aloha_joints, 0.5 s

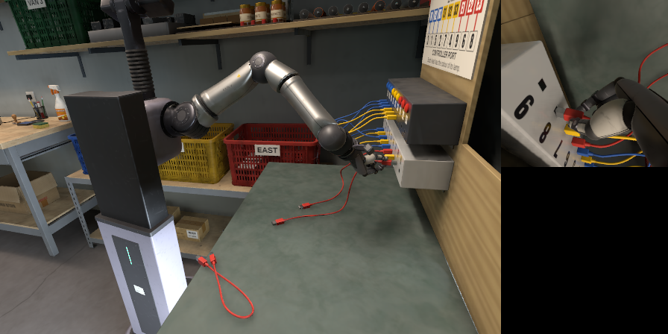R joints 148 46 -85 90 106 -56 74, 205 -729 183, 69 -73 -3, 9 13 -99, 2, tips 12 29 105, 13 51 106, 6 37 56, -9 35 50. Torso joints 743. Base. Camera -647 -759 521, 81 45 -39, 45 -89 -7
[2.577, 0.803, -1.485, 1.567, 1.844, -0.969, 1.283, 0.03, 0.012, 0.029, 0.105, 0.013, 0.051, 0.106, 0.006, 0.037, 0.056, -0.009, 0.035, 0.050, 0.743, 0.000, 0.000, 0.000]

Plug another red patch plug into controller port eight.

[2.576, 0.834, -1.498, 1.513, 1.796, -1.007, 1.295, 0.00, 0.013, 0.035, 0.103, 0.014, 0.044, 0.104, 0.005, 0.037, 0.057, -0.009, 0.035, 0.050, 0.743, 0.000, 0.000, 0.000]
